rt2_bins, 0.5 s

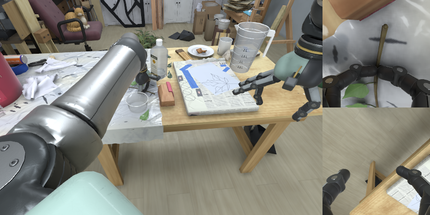R 559 26 287, 0 0 -100, 0 100 0, 71, tips 0 -50 145, 23 102 129, 0 38 146, -23 102 129. L 643 596 2, 15 5 -99, -95 -26 -16, 0, tips 0 10 129, 23 -101 131, 0 -6 131, -23 -103 129. Camera 119 54 595, 56 46 -69, 63 -77 0

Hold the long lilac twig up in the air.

0 129 133 127 136 126 128 169 128 138 127 128 128 128 128 121 128 128 128 128 128 128 139 128 128 128 254 128 125 127 128 131 131 128 130 127 128 134 132
